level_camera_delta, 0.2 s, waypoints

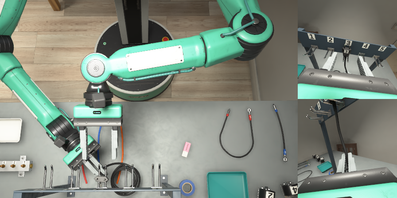R -137 856 -10, 71 -8 -70, -70 -2 -71, 6. L -114 658 41, 0 37 -93, -100 0 0, 60. Camera 1112, 1 96 27, 100 -1 0

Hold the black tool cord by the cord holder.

R500500500500500500494 L500483534500500500500
